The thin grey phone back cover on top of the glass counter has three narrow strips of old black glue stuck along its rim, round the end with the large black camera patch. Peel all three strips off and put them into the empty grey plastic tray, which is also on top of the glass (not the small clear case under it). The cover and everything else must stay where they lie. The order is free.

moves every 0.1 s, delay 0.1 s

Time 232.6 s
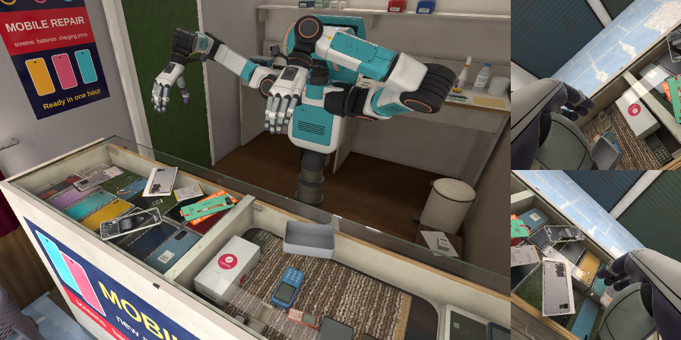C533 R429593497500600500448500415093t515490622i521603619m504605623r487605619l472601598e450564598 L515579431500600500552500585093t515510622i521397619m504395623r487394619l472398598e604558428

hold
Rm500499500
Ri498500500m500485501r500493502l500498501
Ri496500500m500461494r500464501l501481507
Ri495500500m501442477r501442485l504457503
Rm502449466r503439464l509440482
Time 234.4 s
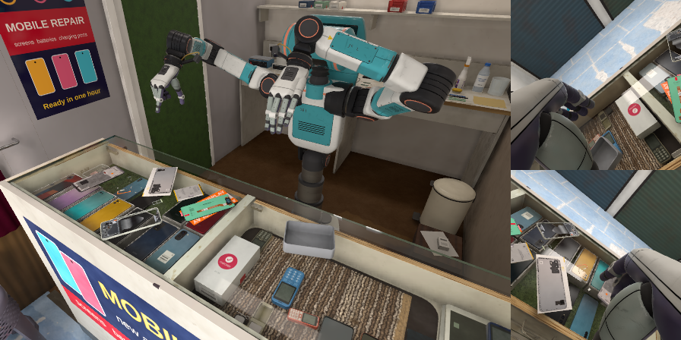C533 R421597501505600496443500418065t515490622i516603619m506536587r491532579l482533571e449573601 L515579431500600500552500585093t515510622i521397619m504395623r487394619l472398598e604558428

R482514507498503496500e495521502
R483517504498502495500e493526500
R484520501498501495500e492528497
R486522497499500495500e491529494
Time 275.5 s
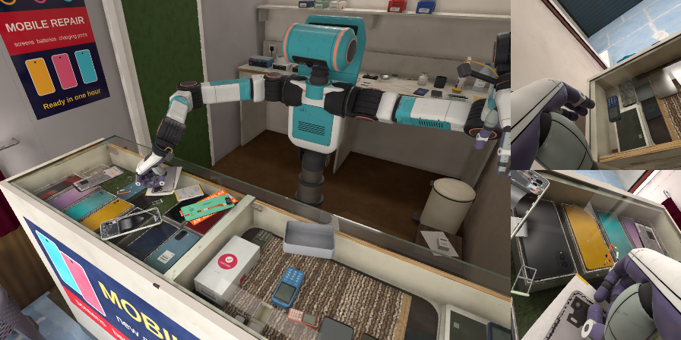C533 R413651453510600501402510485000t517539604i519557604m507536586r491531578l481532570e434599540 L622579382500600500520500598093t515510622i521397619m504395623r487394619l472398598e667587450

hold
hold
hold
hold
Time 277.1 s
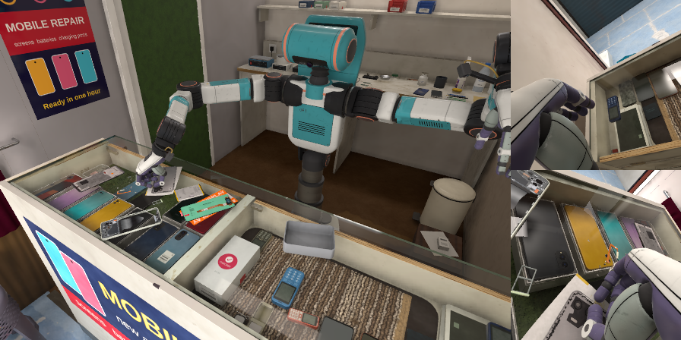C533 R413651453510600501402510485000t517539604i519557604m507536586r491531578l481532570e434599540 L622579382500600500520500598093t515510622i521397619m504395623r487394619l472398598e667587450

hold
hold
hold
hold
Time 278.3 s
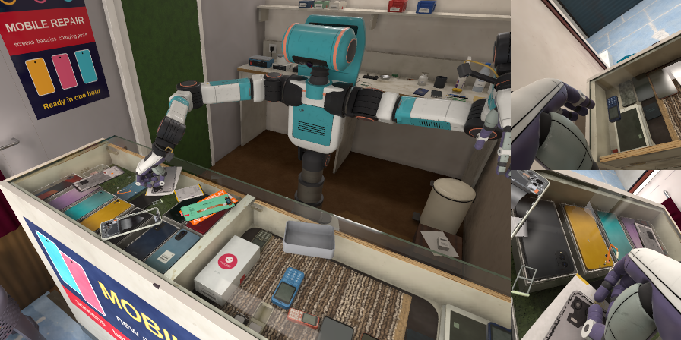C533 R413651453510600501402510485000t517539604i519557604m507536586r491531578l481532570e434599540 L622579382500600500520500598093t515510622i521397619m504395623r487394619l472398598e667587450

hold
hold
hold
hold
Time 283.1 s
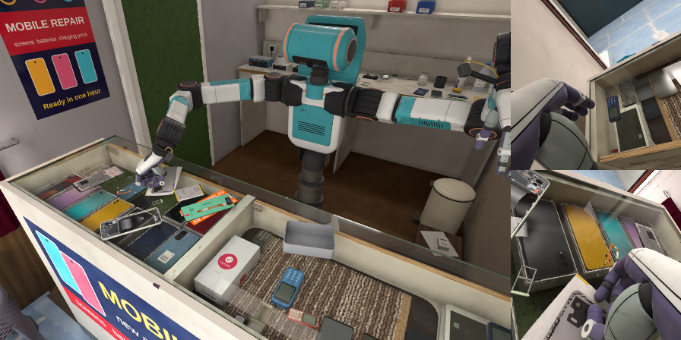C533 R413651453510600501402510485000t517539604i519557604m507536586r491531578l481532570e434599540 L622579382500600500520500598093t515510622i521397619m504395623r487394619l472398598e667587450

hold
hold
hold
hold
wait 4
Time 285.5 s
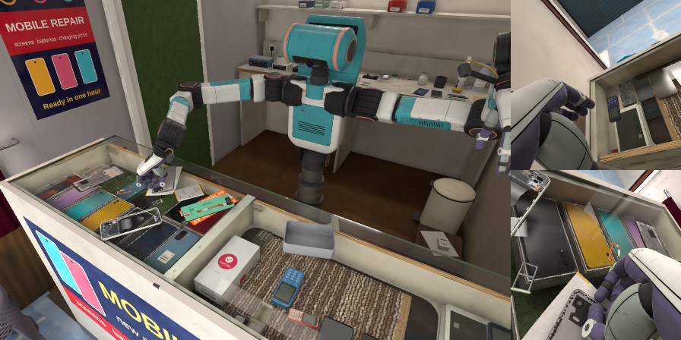C533 R413652453510600501402510485000t517539604i519557603m507536586r491531578l481532570e434600540 L622579382500600500520500598093t515510622i521397619m504395623r487394619l472398598e667587450

hold
R501504500
Rt501504500
R501504500501499499500
hold
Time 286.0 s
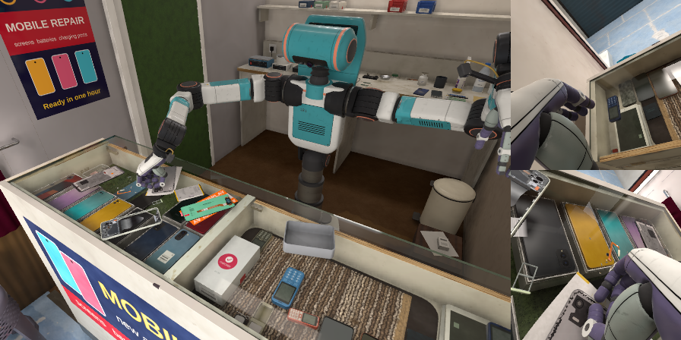C533 R413652453510600501402510484000t518541603i519557603m507536586r491531578l481532570e434600540 L622579382500600500520500598093t515510622i521397619m504395623r487394619l472398598e667587450

hold
Rt500501501
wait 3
R500504501500500501500
R499504500500500502500
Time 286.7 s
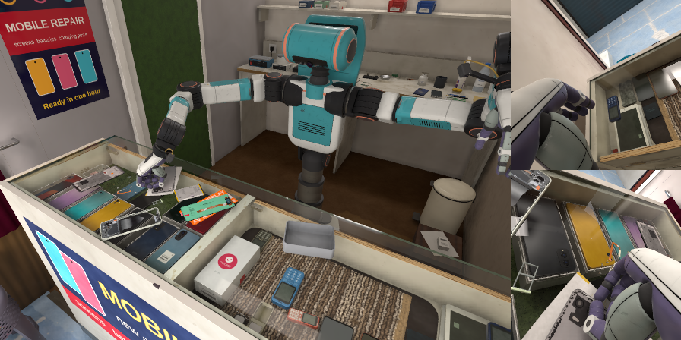C533 R413652453509600501402509484000t518543603i519557603m507536586r491531578l481532570e434600540 L622579382500600500520500598093t515510622i521397619m504395623r487394619l472398598e667587450

R499504500500500502500t500499499i500498500r500500499l501500500
R499504500t500500498i500497499m500499497r500499496l501500498
R499504501500500501500m500498496l501499497
Rt500502499m500498496r500499496l501499496
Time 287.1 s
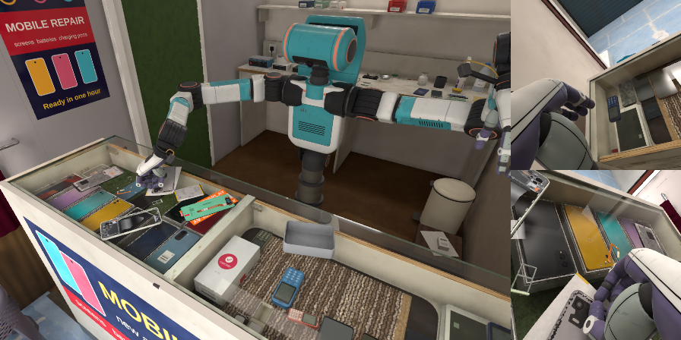C533 R412653453507600501401507484000t518542602i520555602m507535584r491531576l482532568e434600540 L622579382500600500520500598093t515510622i521397619m504395623r487394619l472398598e667587450

Ri500498500m500499496r500499496
Rm500499497r500499496l501500498
hold
R501502500
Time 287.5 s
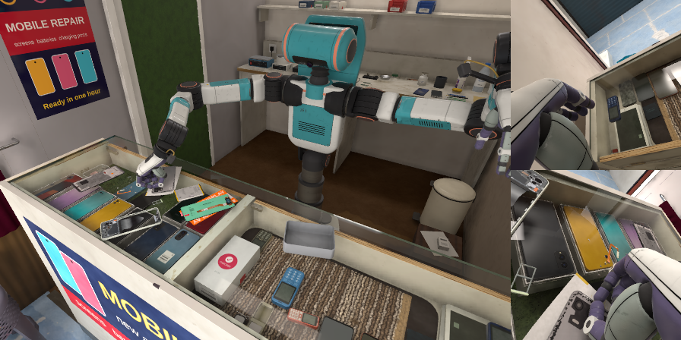C533 R412653453506600500401506485000t518542602i520554602m507534580r492530572l482531565e434600540 L622579382500600500520500598093t515510622i521397619m504395623r487394619l472398598e667587450

R501502500500500501500m500500499
R501501500500500502500
R501501501500500502500
hold
hold
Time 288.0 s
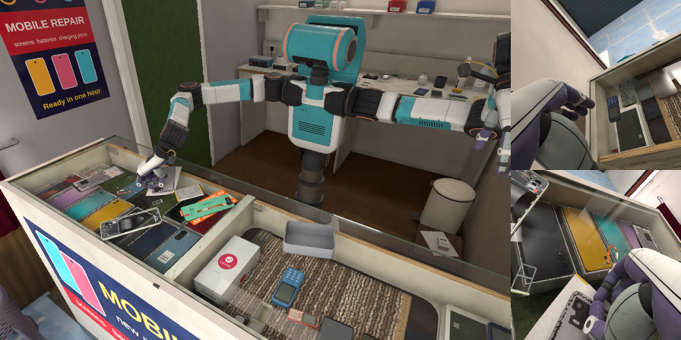C533 R413653453504600500401504485000t517542602i520554602m507534579r492530572l482531564e434600540 L622579382500600500520500598093t515510622i521397619m504395623r487394619l472398598e667587450

hold
R500500500l501500500
hold
R500499500
R500498501r500500498
hold
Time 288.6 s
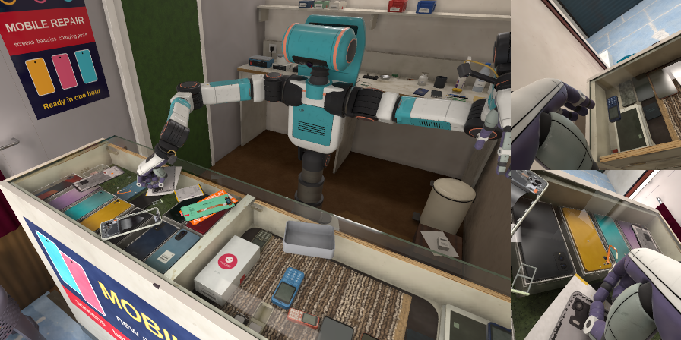C533 R413652453504600500401504485000t517542602i520554602m507534579r492530572l483531564e434600540 L622579382500600500520500598093t515510622i521397619m504395623r487394619l472398598e667587450

R500497500500500501500t501503499i501498499
Rt501504498i501497498m500500499r500500498l501500500
Rm500499498r500500497l501500499
Rt500505498i500496498m500499497r500500496l501500498
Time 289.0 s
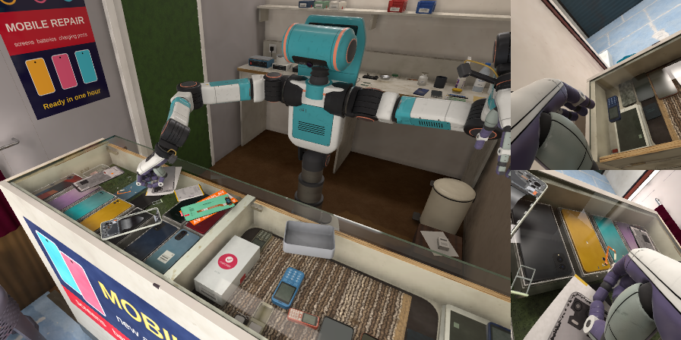C533 R412652453503600500401503485000t518543602i520554602m507534579r492530571l483531564e434600540 L622579382500600500520500598093t515510622i521397619m504395623r487394619l472398598e667587450

R500499501i500495497m500499497
Rt501506497i501495497m500500497r500500496l501500498
Rt501506496i501494496m500500497r500500496
Rt501502499i501498499m500499496r500499496l501500496
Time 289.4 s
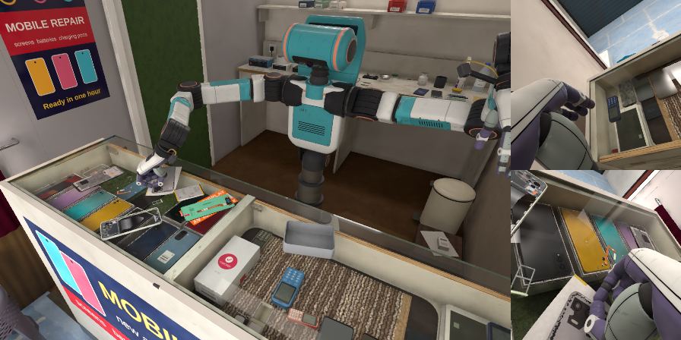C533 R412652453503600500401503485000t517544603i520554602m507533575r492530567l483531560e434600540 L622579382500600500520500598093t515510622i521397619m504395623r487394619l472398598e667587450

R500499500t500499500i500501500m500499497r499500496l501500499
R500498500m500500501r499500500l501500502
R501497500m500501503r499500502l501500504
R501497500m500501504r500500503
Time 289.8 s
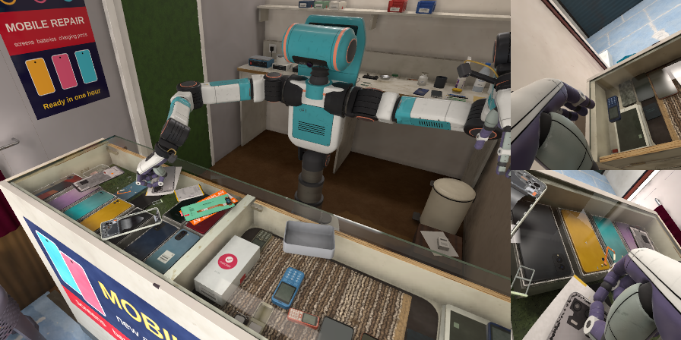C533 R412651453503600500401503485000t517542603i520555602m507533574r492529567l483530560e434600540 L622579382500600500520500598093t515510622i521397619m504395623r487394619l472398598e667587450

R500498500t502510494i502491494m500501504r500500502l501501504
Rt502512493i502489493m500500502l501501502
Rt502509495i502492495m500499498r500500497l501500499
Rt501503498i501498498m500499496r500499496l501500496
R500499500500499499500t501500500i500501500m500499497r500500497l501500497
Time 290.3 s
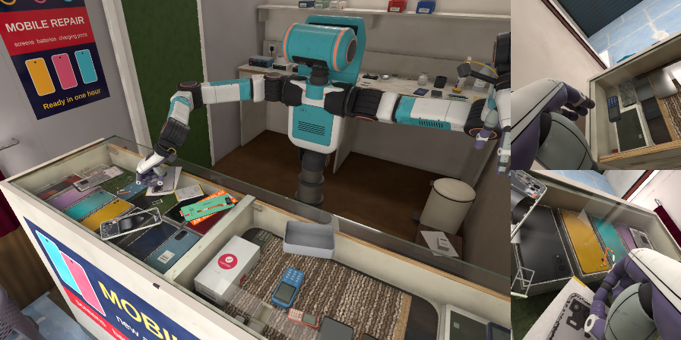C533 R412651453503600500401503485000t517544602i520553601m507533576r492529569l483531561e434599540 L622579382500600500520500598093t515510622i521397619m504395623r487394619l472398598e667587450

R500499499501497493500t500498500i500502500m500500501r499500501l500500501
R499499497502496488500t500495501i500504501m499502508r499502505l500501505
R500499497502497491500t500494501i500504501m499503509r499501505l500500508
R501500499i499504502m500502506l500501509
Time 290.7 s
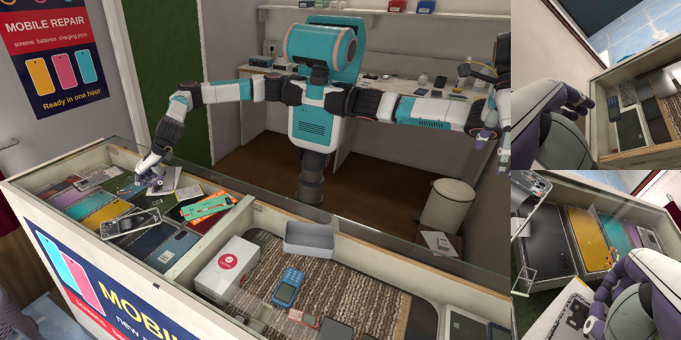C533 R413650452514599503403515481000t517540603i520557602m506533579r492530570l483531562e434599539 L622579382500600500520500598093t515510622i521397619m504395623r487394619l472398598e667587450

R501501500t500498501i499502501m500502506r500501503
R500502501i499500501r500501503l500502504
Rr500501503l500501502
Rt500501500l500501502
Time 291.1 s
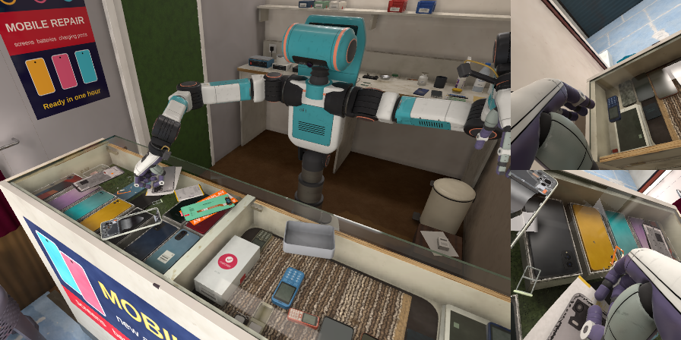C533 R413651452515599503403516480000t518537604i519559604m506536586r492531576l482532569e434599539 L622579382500600500520500598093t515510622i521397619m504395623r487394619l472398598e667587450

R500500500r500500501
hold
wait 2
R501501501
R501503500
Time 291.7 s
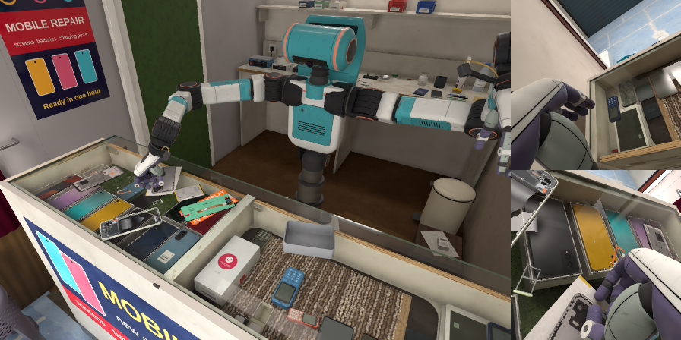C533 R413651452515599503403516480000t518538604i519559604m506536586r492531578l481532570e434600539 L622579382500600500520500598093t515510622i521397619m504395623r487394619l472398598e667587450

R500503500
R500503500
R500503501i500499500
R501503501
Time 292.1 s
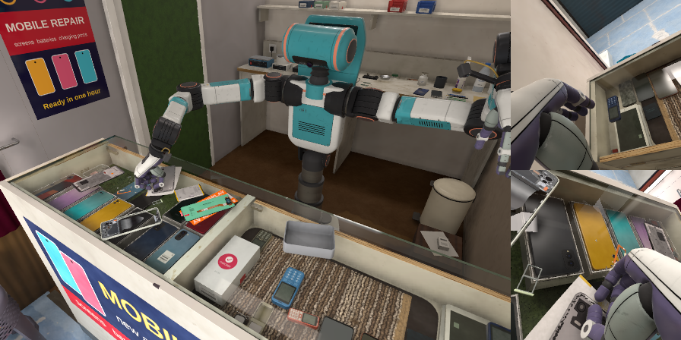C533 R413652452515599503403515480000t518538604i519558603m506536586r492531578l481532570e434600539 L622579382500600500520500598093t515510622i521397619m504395623r487394619l472398598e667587450

Ri500499501
hold
hold
hold
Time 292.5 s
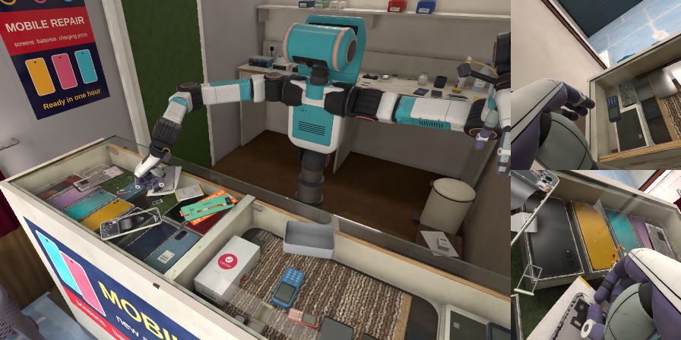C533 R413652452515599503403515480000t517538604i519556603m506536586r492531578l481532570e434600539 L622579382500600500520500598093t515510622i521397619m504395623r487394619l472398598e667587450

Ri500501501
hold
Rt500500501i499502502
Rt500501501i500500501
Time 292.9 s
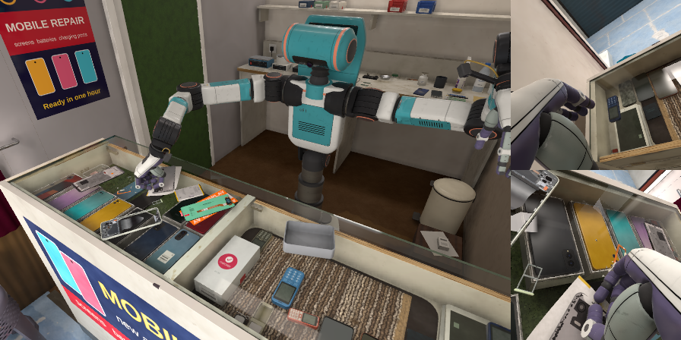C533 R413652452515599503403515480000t518539604i519556603m506536586r492531578l481532570e434600539 L622579382500600500520500598093t515510622i521397619m504395623r487394619l472398598e667587450

Rt500504500i500496499
R500504501t500504500
Ri501496499
Rt500499500i500499500
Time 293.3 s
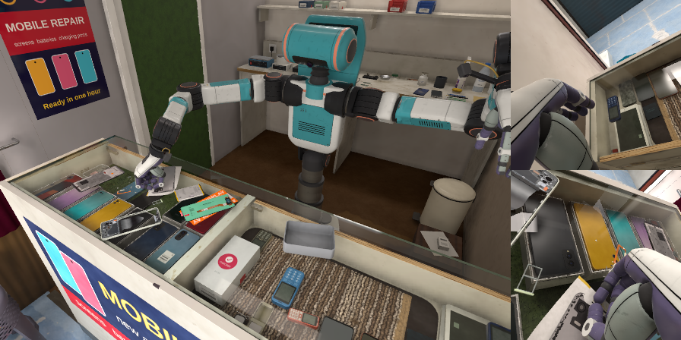C533 R413652452515599503403515480000t517540604i519555603m506536586r492531578l481532570e434600539 L622579382500600500520500598093t515510622i521397619m504395623r487394619l472398598e667587450

Rt501502498i501496498m500500499r500499499l501500499
Rt501504497i501496497m500499496r500499496l501500497
Rt501504498m500498496l502499496
Rm500498496r500499496l501499496
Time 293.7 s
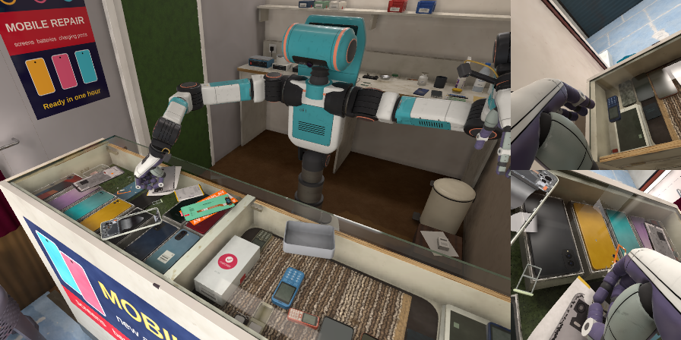C533 R413653452515599503403515480000t518540602i520553602m506535583r492531575l482532567e434600539 L622579382500600500520500598093t515510622i521397619m504395623r487394619l472398598e667587450

Rt500504499i500496499m500499496r500499496l501500497
Ri500496498m500499496r500499496l501500497
Rt500505498m500499496r500499496l501500497
Rt500502499i500498499r500500496
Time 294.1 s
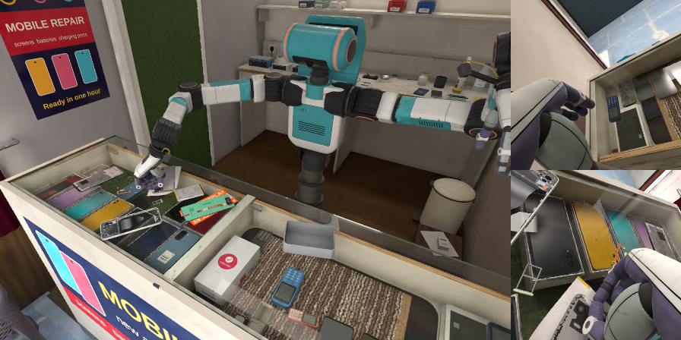C533 R413653452515599503403515480000t518542602i520553601m506533579r492530571l483531563e434600539 L622579382500600500520500598093t515510622i521397619m504395623r487394619l472398598e667587450

Rm500500499r500500498l501500500
hold
Rt500502500m500500501l501500502
hold
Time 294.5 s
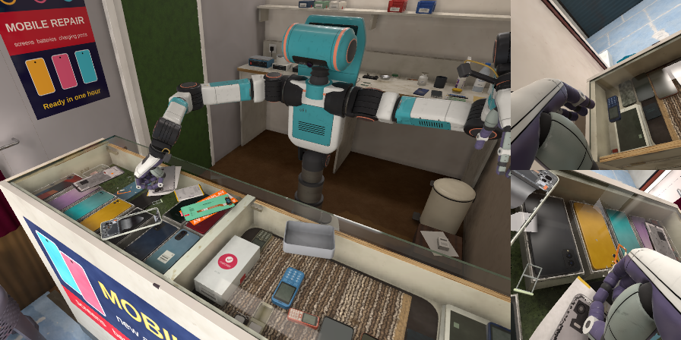C533 R413653452515599503403515480000t518542602i520552601m507533578r492530570l483531563e434600539 L622579382500600500520500598093t515510622i521397619m504395623r487394619l472398598e667587450

hold
R501502501r499500500
R501501501
R501500500
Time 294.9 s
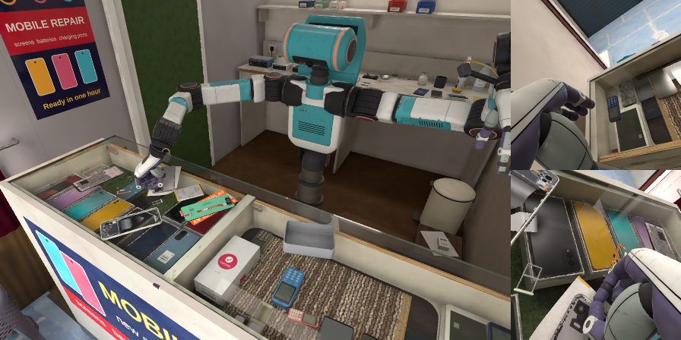C533 R413653452515599503403515480000t518542602i520552601m507533578r492530571l483531563e434600539 L622579382500600500520500598093t515510622i521397619m504395623r487394619l472398598e667587450

R501499500
R501498501
R500498501t500502499
R500498500i500497499
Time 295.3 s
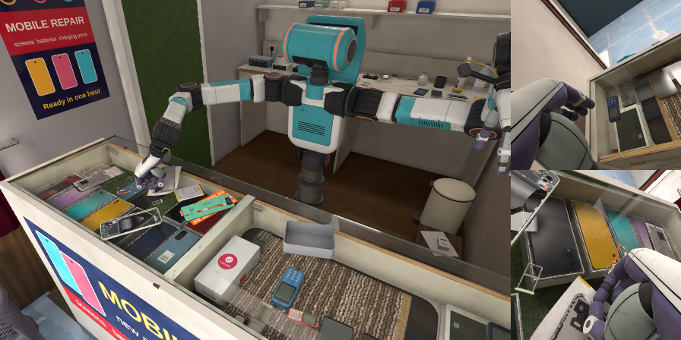C533 R413652452515599503403516480000t518542603i520552602m507533578r492530571l483531563e434600539 L622579382500600500520500598093t515510622i521397619m504395623r487394619l472398598e667587450

R500498500m500501501
hold
Rt501503498i501497498r500500499
Rt501505498m500500499r500500498l501500500
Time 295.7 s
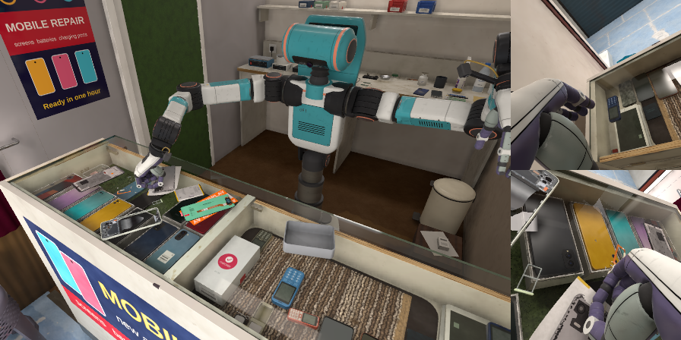C533 R413652452515599503403516480000t517541603i520552602m507534579r492530571l483531563e434600539 L622579382500600500520500598093t515510622i521397619m504395623r487394619l472398598e667587450

Rt501506497i501496497m500499498r500500497l501500499
Ri501495497m500499497
R500499500t501506496m500499497r500500496l501500498
R500498500499500502500t501507496i500494496m500500497
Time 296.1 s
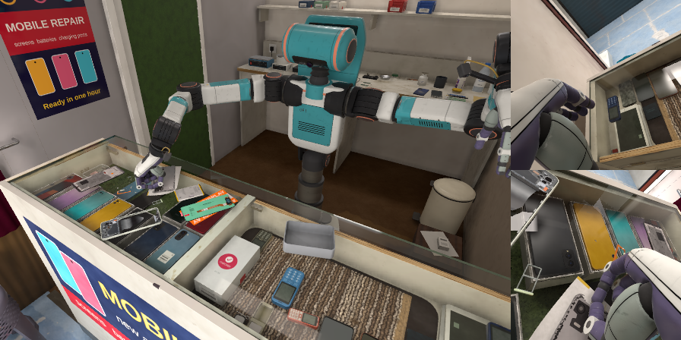C533 R413652452515599503403516480000t517542603i523551601m507533577r492529569l483531562e434600539 L622579382500600500520500598093t515510622i521397619m504395623r487394619l472398598e667587450

R501497500499500504500t501508496m500500497r500500496l501500498
R501497501499500505500t502508495m500500497r500500496l501500498
R500496501499500506500t502509495i501493495m500499497e500496501
R500496500499500506500m500499497r500500497l501500498e500496501
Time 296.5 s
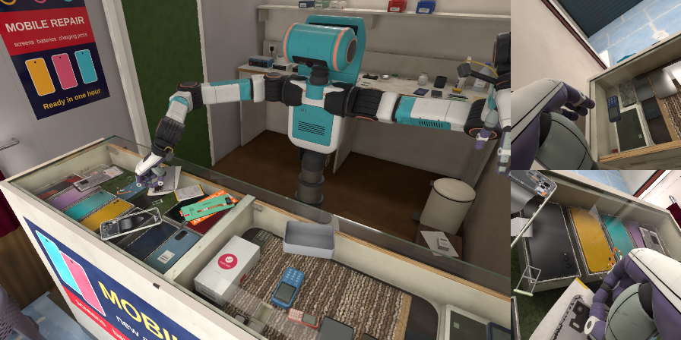C533 R413651452508600502402508480000t517542603i520551602m507533573r492529566l483531559e434599540 L622579382500600500520500598093t515510622i521397619m504395623r487394619l472398598e668586450

R501496500499500505500e500498500
Rm500500498r499500498e500499500
hold
hold
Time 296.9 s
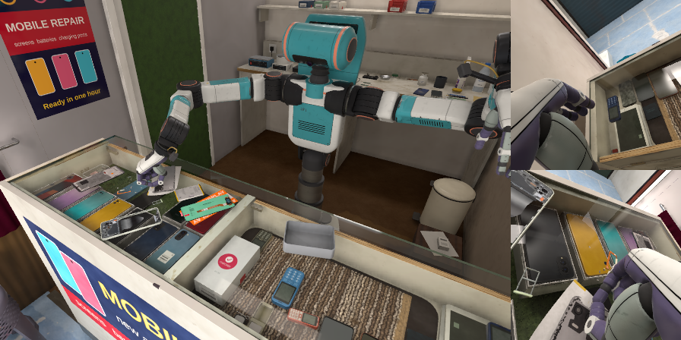C533 R413650452504600501402504480000t517543603i520551602m507532570r492529564l483530557e434598540 L622579382500600500520500598093t515510622i521397619m504395623r487394619l472398598e668586451

hold
R500499500r500500498
R500498500
R501492500
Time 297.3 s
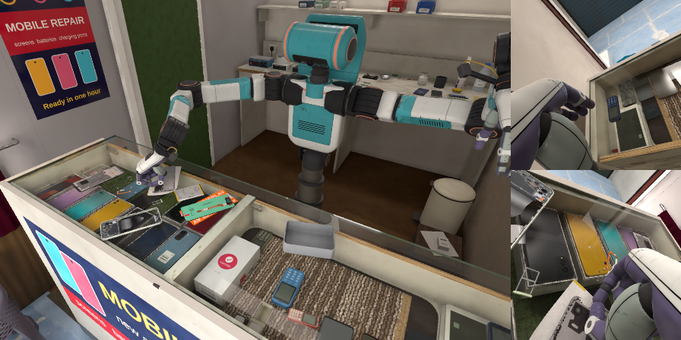C533 R413649452504600501402504480000t517543603i520551602m507532570r492529564l483530557e434598540 L622579382500600500520500598093t515510622i521397619m504395623r487394619l472398598e668586451

R503484499
R506473498
R508466497500499500500
R515461492500495500500
